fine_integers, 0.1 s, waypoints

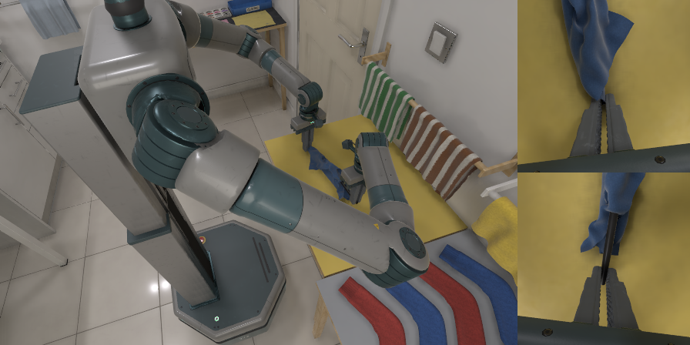R 535 -138 801, 0 0 -100, 100 6 0, 9. L 494 174 773, 0 0 -100, -99 -15 0, 8. Base. Camera 132 -585 1641, 12 63 -77, 95 -30 -9
53479,-13774,80133,-21484,-22908,69,872,49365,17417,77310,23785,-20493,7,760,0,0,0

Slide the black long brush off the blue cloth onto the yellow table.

53572,-14611,80191,-21334,-23060,59,629,49360,17458,77205,23842,-20471,39,800,1,25,1
